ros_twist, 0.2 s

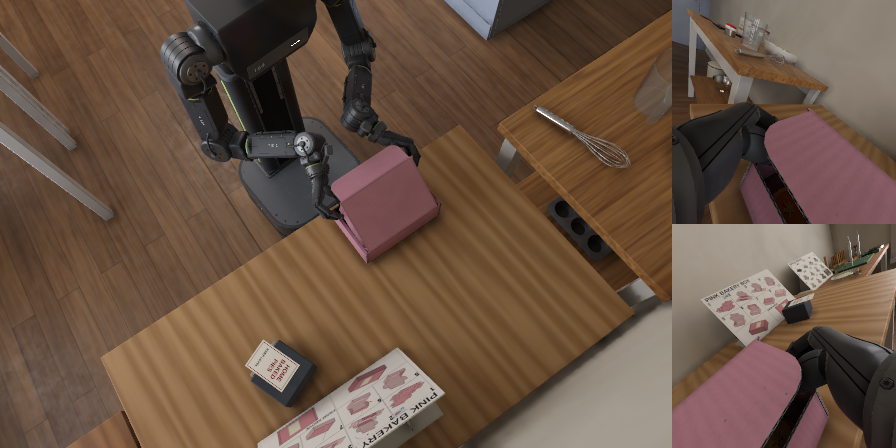R 512 -118 889, 88 26 -41, 28 -96 0, 4, tips 13 30 104, 17 48 105, 3 46 105, -11 49 102, -21 43 91. L 527 101 886, 84 -37 -41, -40 -92 0, 4, tips 13 -35 104, 18 -53 106, 3 -51 104, -11 -54 102, -18 -46 91. Base. Camera 978 -371 2122, -34 17 -93, 62 78 -9

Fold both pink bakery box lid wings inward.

right_twist: {linear: {x: 0.000, y: 0.000, z: 0.000}, angular: {x: 0.00, y: 0.00, z: 0.00}}
right_gripper: {position: 0.016}
right_thumb: {thumb_x: 0.000, thumb_y: -0.038, thumb_z: 0.000}
right_index: {index_x: 0.000, index_y: 0.043, index_z: 0.002}
right_middle: {middle_x: 0.000, middle_y: 0.049, middle_z: -0.001}
right_ring: {ring_x: 0.000, ring_y: 0.033, ring_z: 0.000}
right_little: {little_x: -0.004, little_y: 0.046, little_z: -0.005}
left_twist: {linear: {x: 0.002, y: 0.000, z: -0.001}, angular: {x: 0.00, y: 0.00, z: 0.01}}
left_gripper: {position: 0.017}
left_thumb: {thumb_x: 0.000, thumb_y: 0.048, thumb_z: 0.003}
left_index: {index_x: 0.000, index_y: -0.030, index_z: -0.001}
left_middle: {middle_x: 0.000, middle_y: -0.038, middle_z: 0.001}
left_ring: {ring_x: 0.000, ring_y: -0.038, ring_z: 0.000}
left_little: {little_x: -0.013, little_y: -0.055, little_z: 0.004}
cmd_vel: {linear: {x: 0.000, y: 0.000}, angular: {z: 0.00}}
